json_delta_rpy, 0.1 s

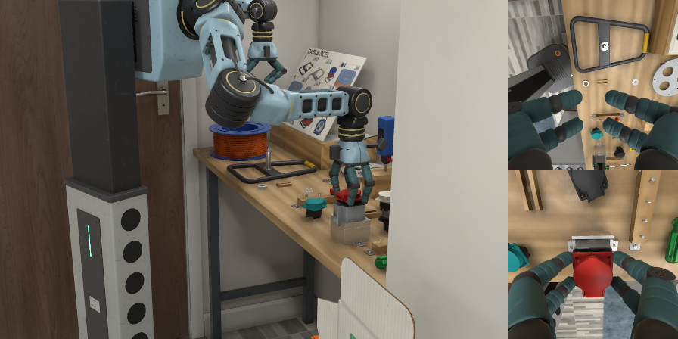R 236 -501 109, 2 -2 -100, -41 -91 1, 45, tips 19 -31 131, 19 30 131, -19 30 131, -19 -31 131. L 439 -15 290, 0 1 -100, 89 -46 0, 22, tips 19 19 109, 19 -19 109, -19 -19 109, -19 19 109. Base. Camera -914 -1341 575, 68 68 -28, 71 -71 -1

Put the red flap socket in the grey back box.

{"right": {"position": {"x": 0.7, "y": 0.2, "z": -1.7}, "grip": 0.27}}
